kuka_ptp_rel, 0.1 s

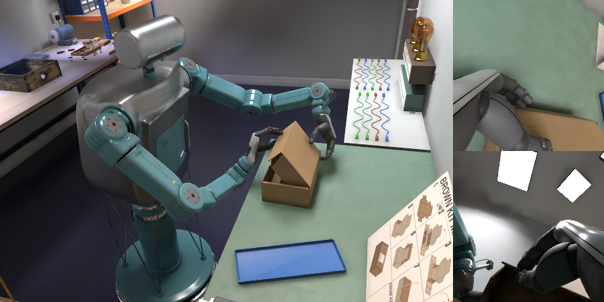R joints 56 1 -93 75 -105 -73 126, 501 156 915, 84 52 17, -19 -1 98, 4, tips 12 37 125, 20 53 125, 7 59 127. L joints 63 24 -16 64 72 -93 67, 634 182 866, -23 -93 -29, -59 -10 80, 60, tips 15 -9 124, 21 -84 126, 4 -86 125. Torso joints 193. Base. Camera 806 -968 1582, -35 77 -52, 93 37 -8

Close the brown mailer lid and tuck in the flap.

R: PTP_REL {A1 -0.08, A2 0.36, A3 0.00, A4 0.42, A5 0.50, A6 0.54, A7 0.11}
R: GRIP(4.0)
R: SET_thumb({thumb_x -0.6, thumb_y -1.0, thumb_z -0.6})
R: SET_index({index_x 0.1, index_y 1.4, index_z -0.4})
R: SET_middle({middle_x 0.4, middle_y 2.0, middle_z -0.1})
L: PTP_REL {A1 -0.03, A2 -0.06, A3 0.02, A4 -0.19, A5 0.10, A6 0.11, A7 -0.60}
L: GRIP(57.1)
